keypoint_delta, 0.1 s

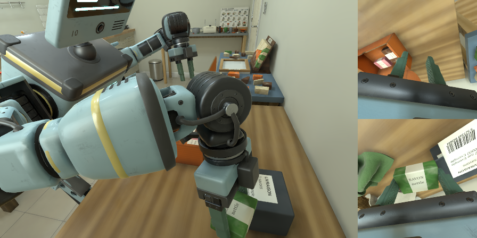R 80 316 212, 17 98 -12, 56 0 83, 79. L 23 267 797, 15 97 -21, 81 0 59, 40. Base. Camera 438, -3 51 86, 100 5 0

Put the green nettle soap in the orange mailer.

R452500527517501506489500509 L500501500500499500500500500 B500500500
